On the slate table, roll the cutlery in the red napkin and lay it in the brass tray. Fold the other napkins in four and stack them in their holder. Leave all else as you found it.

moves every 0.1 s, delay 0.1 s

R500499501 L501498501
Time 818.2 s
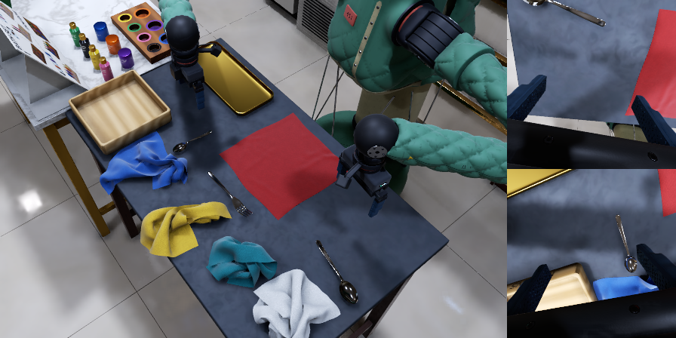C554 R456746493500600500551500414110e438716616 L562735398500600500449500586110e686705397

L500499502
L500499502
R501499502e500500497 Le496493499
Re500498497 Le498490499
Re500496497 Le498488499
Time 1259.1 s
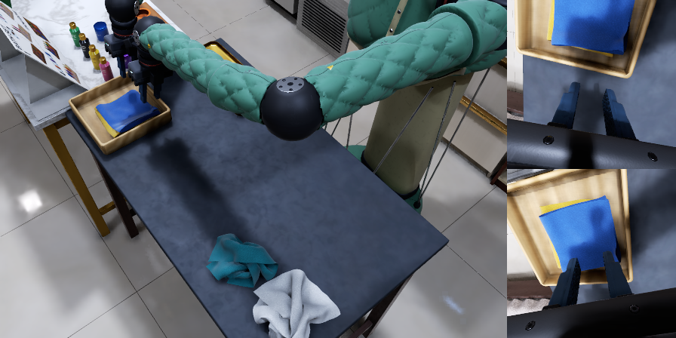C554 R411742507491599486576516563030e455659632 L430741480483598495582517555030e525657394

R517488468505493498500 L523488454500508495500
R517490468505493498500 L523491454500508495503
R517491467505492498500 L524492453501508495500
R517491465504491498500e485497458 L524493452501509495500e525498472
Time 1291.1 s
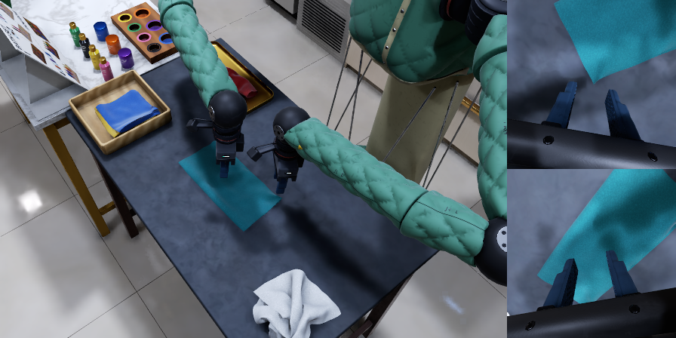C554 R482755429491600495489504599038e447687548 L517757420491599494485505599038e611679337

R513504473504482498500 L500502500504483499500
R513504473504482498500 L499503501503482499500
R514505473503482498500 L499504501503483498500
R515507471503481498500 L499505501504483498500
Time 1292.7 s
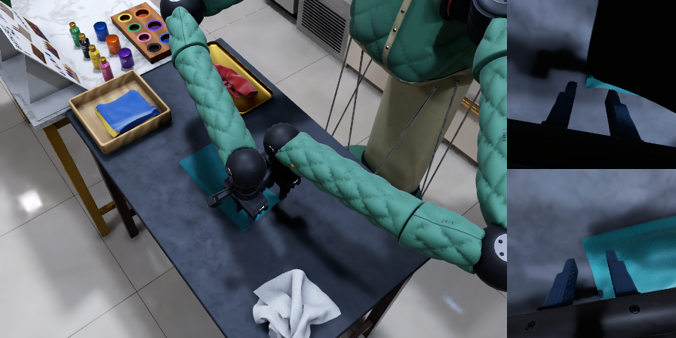C554 R496764401497600503434496575038e457689517 L516764419498600503434496575038e612686338

R499521503 L499521503499498500500
R499522503499499500500 L500523502
R500517502 L500518501
R501511501 L501511501
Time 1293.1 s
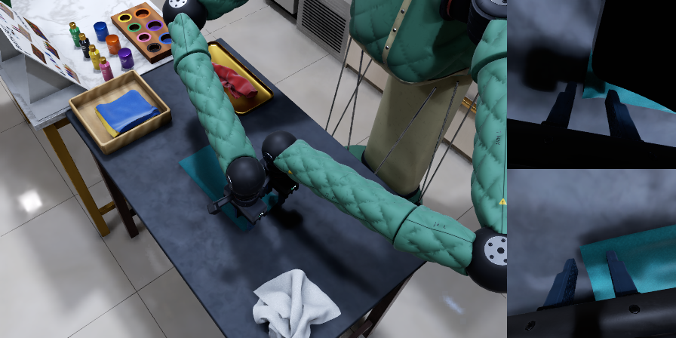C554 R495773401498600503432496574038e458694518 L516773420498600503432497573038e611691340

R501506501 L500506501
R501505501 L500505501
R500503501 L500503502
R500502501 L500501502
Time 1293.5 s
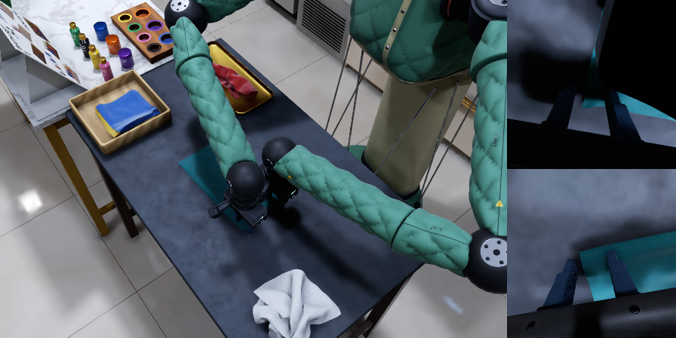C554 R495777401497600503432496574038e459695518 L516777420498600503432496573038e611692340

hold
R500501502500500500497 L500501501500500500496
L500501502
R499501503501500501493 L499501502500500500492
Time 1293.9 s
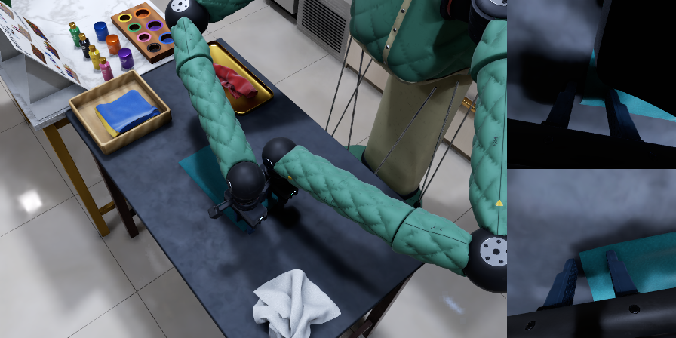C554 R495777401498600502432497574038e459695518 L516777420498600503432496573034e611692340

R498501504 L499501503
R498501504501500500493 L499501503500500500494
R497501504 L499501504
R497501504501500501497 L499501503500500501497
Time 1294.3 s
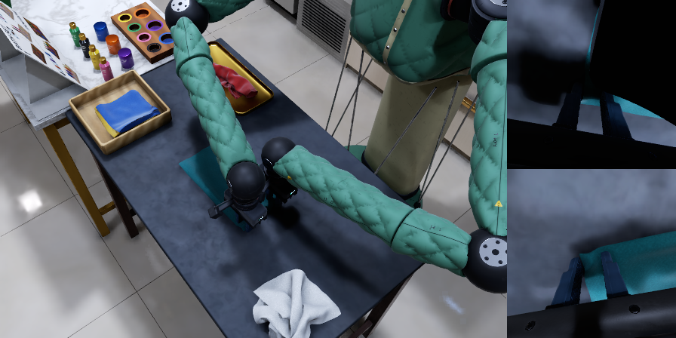C554 R495777402498600503432496573025e459695518 L515777420497600503432496573024e610692340

R497501504 L499501503
R498501503501500501497 L499501503501500500497
R498501504 L499501503501500500500
L500501503
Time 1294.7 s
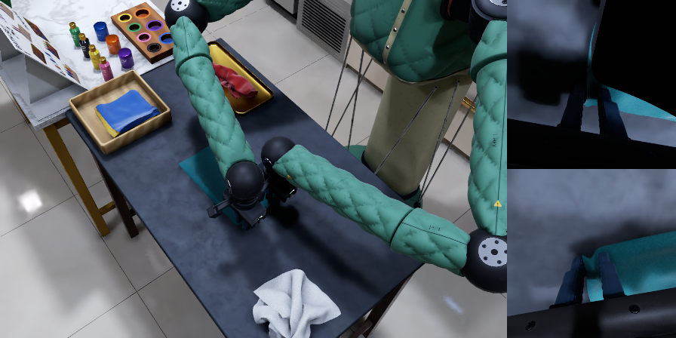C554 R495777402497600504432495573020e458695518 L514777421497600505432494573018e610693340

hold
hold
R498501504501500501497 L499501503500500501497
R497501504501500502490 L499501503501500501492
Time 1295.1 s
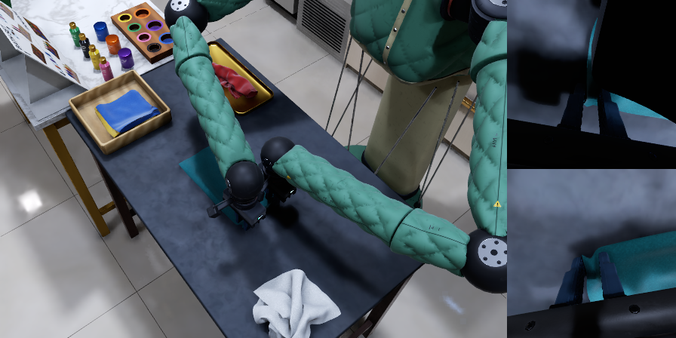C554 R494777403497600504432495573018e458694518 L514777421496600505432494573015e610693340

R497501504502500502500 L499501503
R498501503 L500501503501500500497
R498500503501500501497 L500500503
R498500504500500501495 L499500503500500500495
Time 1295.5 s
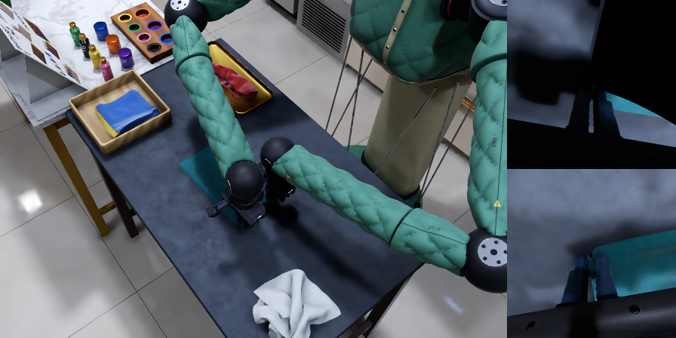C554 R493776404495600506432492573006e458694518 L514776422495600506432492573007e610693340

R498500504500500500500 L499500504
R498500504 L500500504
R498499503 L500500504
R498499502 L500499503
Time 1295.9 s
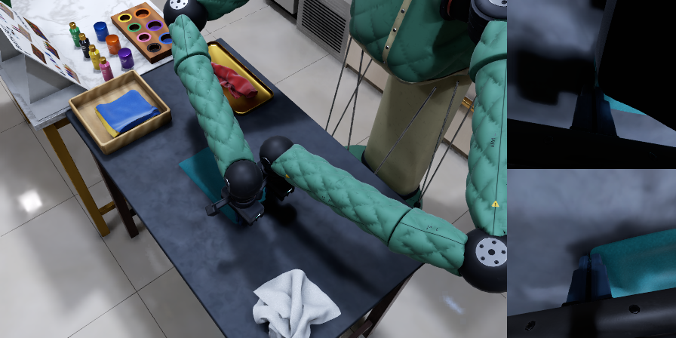C554 R493776405495600506432492573003e458694519 L513776423495600506432492573002e609693341

hold
L501499502
R500498501
hold
hold
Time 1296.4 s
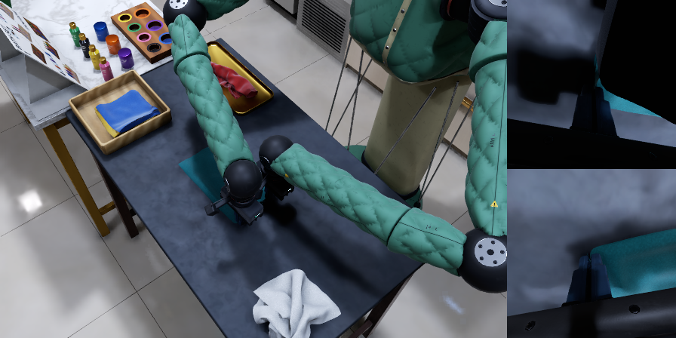C554 R493776405495600506432492573003e458694519 L513776423495600506432492573002e609693341

hold
hold
hold
hold
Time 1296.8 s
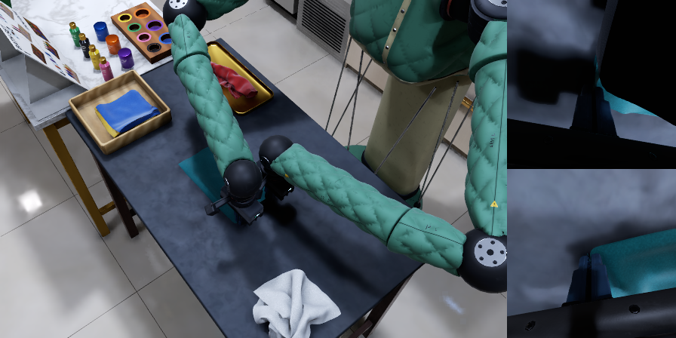C554 R492776405495600506432492573003e458693519 L513776423495600506432492573002e609693341

R500497501 L501497502
R500495501 L500495502
R499491502 L500491503
R499487503 L500488504
R498482504 L499483504
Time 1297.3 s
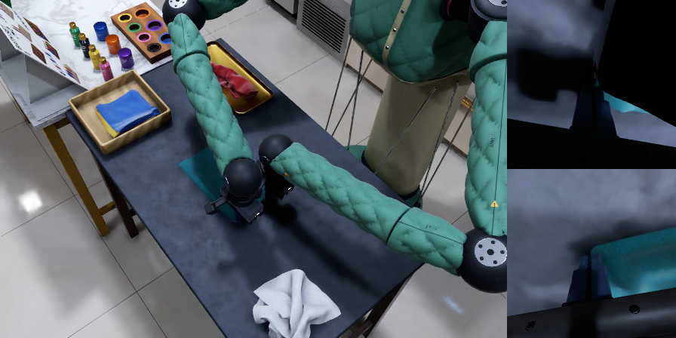C554 R492774405495600506432492573003e457692520 L512774423495600506432492573002e609692340

R497478505499501500500 L497479505499500500500
R496475506498501499500 L496474506498501499500
R495475507498501498500 L496473508497501497500e482488501
R495476507497501497500 L495474508497501497500e480487502
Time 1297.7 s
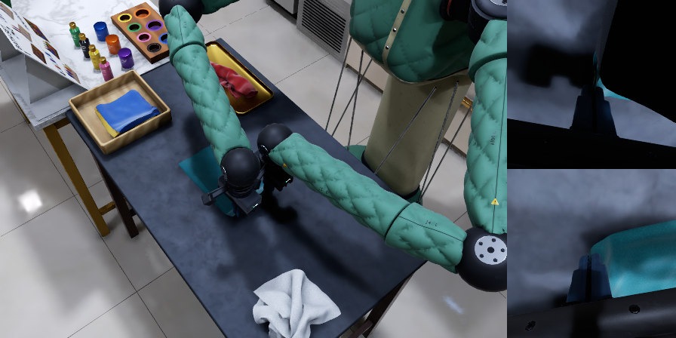C554 R490764407496600504433495574003e454688524 L511764425497600503433495574002e605688340

R496479506497501497500 L495478507497501497500
R497485505498501498500 L497485505498501497500
R498489503498501499500 L499489503
hold
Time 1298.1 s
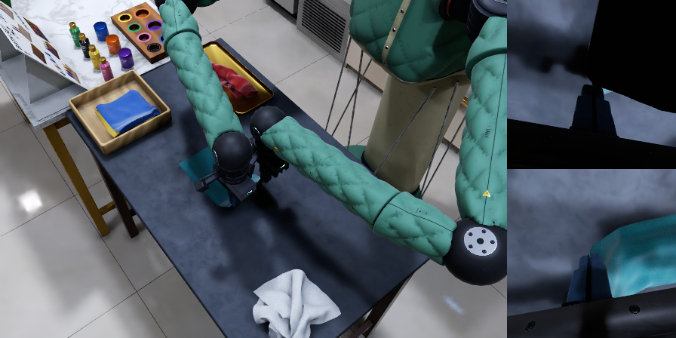C554 R489758409500600501434499575003e452686528 L509758427500600501433500575002e600685341

L501498502
hold
hold
hold
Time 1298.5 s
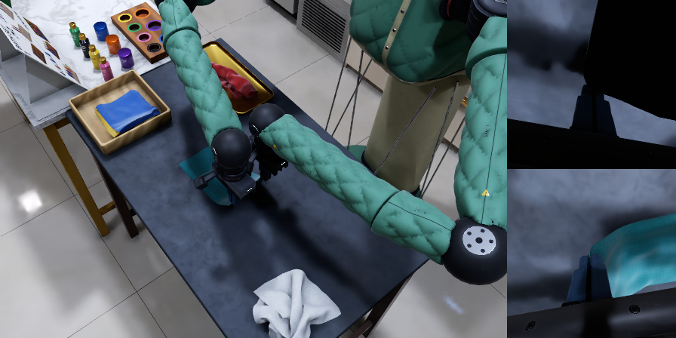C554 R489758409500600500434500575003e452686528 L509757427500600501434500575002e599685341

R498496503 L499496504499500500500
R496492505 L496492506
R492486509500500500500 L492487511
R489482513 L489482515
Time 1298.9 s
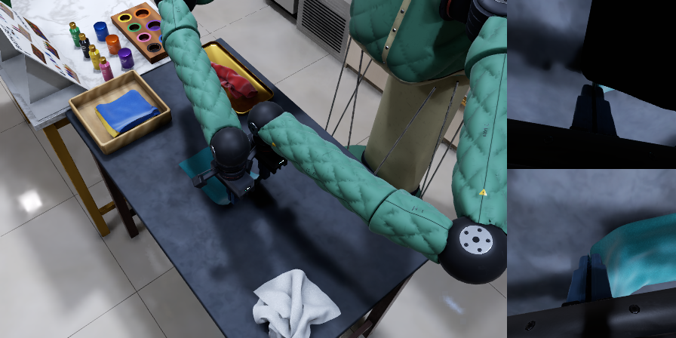C554 R488756410500600500434500575003e451685531 L508755428500600500434500575002e596684342

R485477517 L485477518499501501500
R484475519500501499500 L484475520
R482473520 L484474521499501501500
R483473521 L484474522
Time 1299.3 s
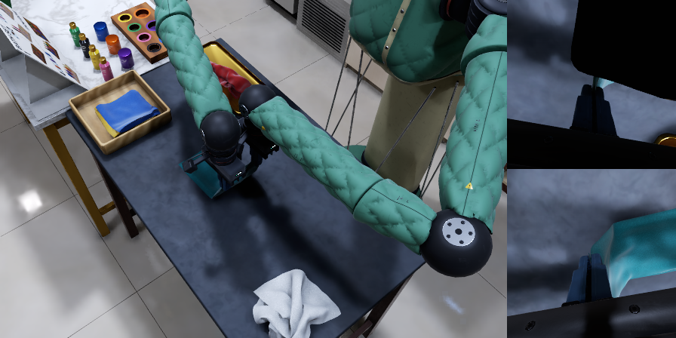C554 R482747417501600501434500576003e447679539 L501746436499600499434500575002e586681345

R484474521500501500500 L485474521500502501500
R483474522500502500500 L486474521
R484474523501502500500 L487475521499502500500
R485475524501502500500 L487475521499502500500e473489511
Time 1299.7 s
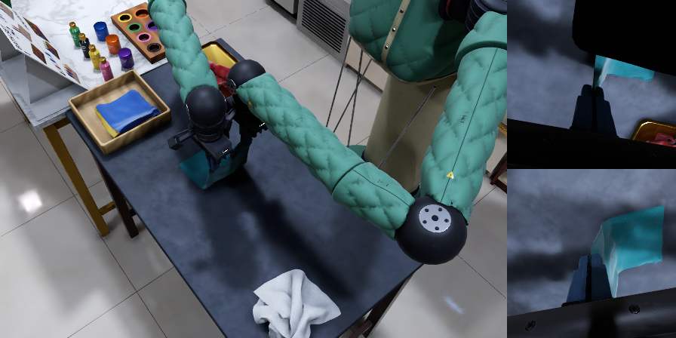C554 R475737426501600501436500577003e444674549 L495736444498600498436500577002e576678349

R485475525500503500500 L488475521500503500500
R485474526500504499500 L488474522500504501500
R485472526500505499500 L489473520500505501500
R486472527500507500500 L491473520500507500500
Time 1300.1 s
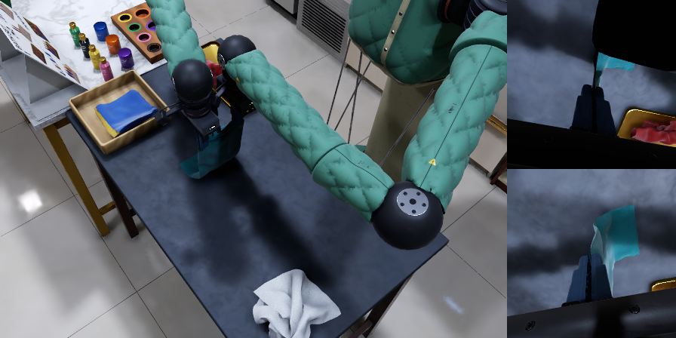C554 R468727436502600501440500580003e442670560 L489726452497600498440500580002e566672354

R487473526500508500500 L492474519500508500500
R487474526501509500500 L491475518499509501500
R487475527501511500500e499489522 L491475518499511501500
R487475527500512499500e500489524 L492476518500512500500
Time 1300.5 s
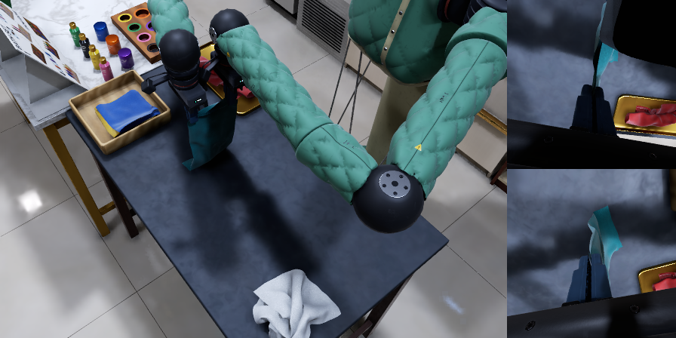C554 R462717447502600501450500586003e441664572 L485715460496600497450500587002e558667359

R487477529500513499500 L492478519500513500500
R486481530500514500500 L492481519500513501500
R486486532501515500500 L491486521500514501500
R487489532501514500500 L491489521500515500500
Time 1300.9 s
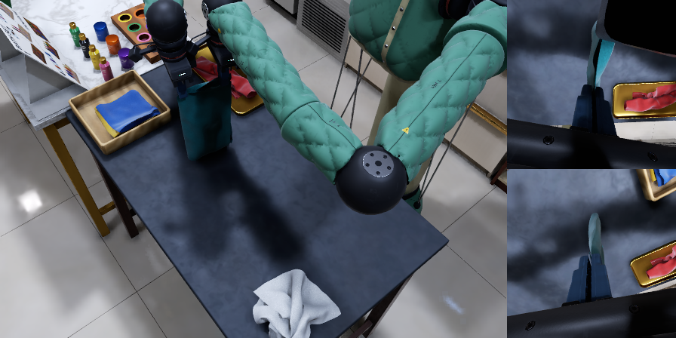C554 R456708459503600501468500595003e442661586 L481707468495600498467500595002e551662365

R488492534501515500500 L492492521500516500500
R491494534500516499500 L493494520500516501500
R494495534500516499500 L495495519501515501500
R495496535500516500500 L495495518501516501500
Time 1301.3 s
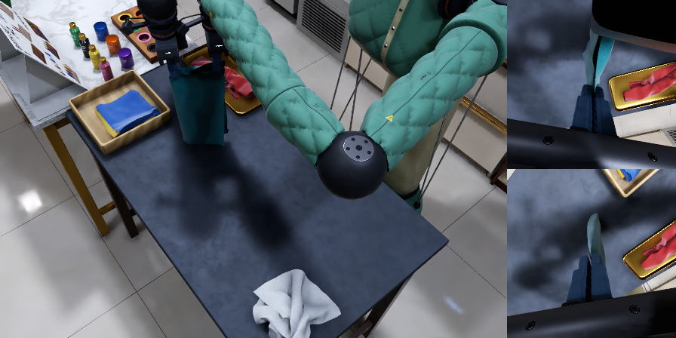C554 R451705474504600500490500599003e444660601 L477705477495600499490500599002e544661371

R496496534500516500500 L495496517500516501500
R495497533500516499500e508499530 L495497518500516501500
R494497533501515499500 L493498519500516501500e485501516
R492497532501515500500 L492498518500515500500
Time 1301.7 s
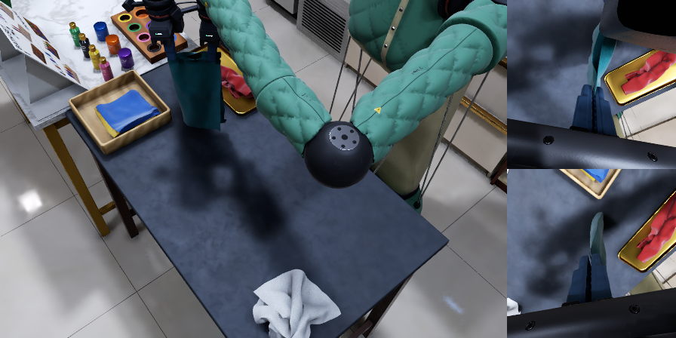C554 R448705489505600499514500599003e449659617 L474704485494600501514500599002e539661376

R490497530500515500500 L489496518500515501500
R489500531500516499500 L488500519500516501500
R487499530500515499500 L485499519500515500500
R486498530500515500500 L483498517500514500500
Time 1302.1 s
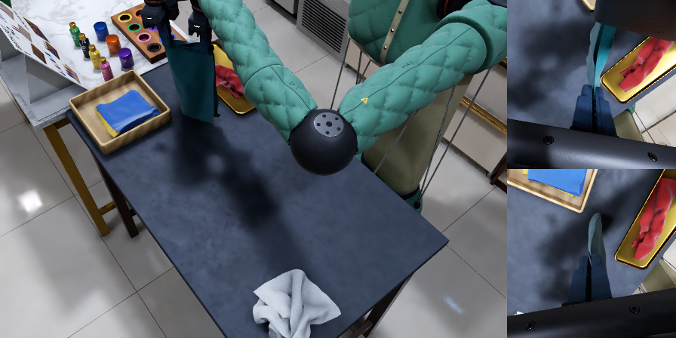C554 R443705502506600498535500594003e454659630 L469704493494600502535500594002e532660383

R486498530500515500500 L480498516501515500500
R487498529500514500500 L479498516501515500500
R486498529500514500500 L478499516500514500500
R485498529500515500500 L478499516499514501500
